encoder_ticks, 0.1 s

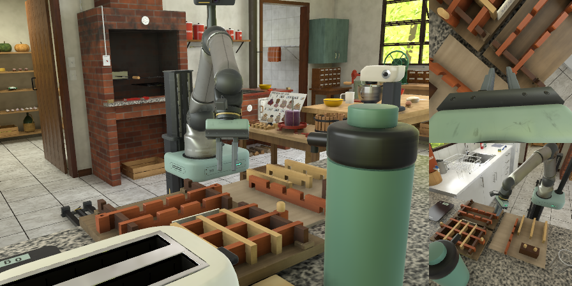R joints 17 32 -14 84 2 44 16, 611 -307 116, 25 -25 -93, -69 -72 0, 25. Torso joints 514. Base. Camera 1372 -896 395, -79 57 -22, 59 81 -3
2236,2416,1890,3007,2069,2551,2226,25,514,0,0,2048

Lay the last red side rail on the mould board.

2263,2393,1960,3038,2084,2534,2089,25,514,0,0,2048
